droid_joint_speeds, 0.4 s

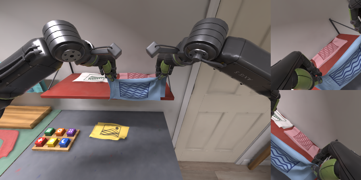R joints 106 35 -67 108 -117 88 -122, 519 -82 466, 33 7 -94, 92 19 34, 0, tips 16 45 122, 19 59 125, 5 57 125, -13 52 122, -27 54 109. L joints 101 39 -62 110 62 -88 54, 517 111 464, 34 -8 -94, -92 20 -35, 0, tips 16 -39 126, 22 -52 126, 2 -51 126, -13 -47 121, -28 -49 109. Torso joints 464. Base. Head 2 30. Camera 115 3 638, 86 3 -50, 4 -100 0

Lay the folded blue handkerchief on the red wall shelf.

[-0.11, -0.04, -0.07, -0.20, -0.10, -0.19, -0.14, 1.00, 0.000, 0.000, 0.000, 0.000, 0.000, 0.000, 0.000, 0.000, 0.000, 0.000, 0.000, 0.000, 0.000, 0.000, 0.000, -0.12, -0.05, -0.06, -0.20, -0.13, 0.18, -0.13, 1.00, 0.000, 0.000, 0.000, 0.000, 0.000, 0.000, 0.000, 0.000, 0.000, 0.000, 0.000, 0.000, 0.000, 0.000, 0.000, 0.000, 0.000, 0.000, 0.000, 0.00, 0.00]
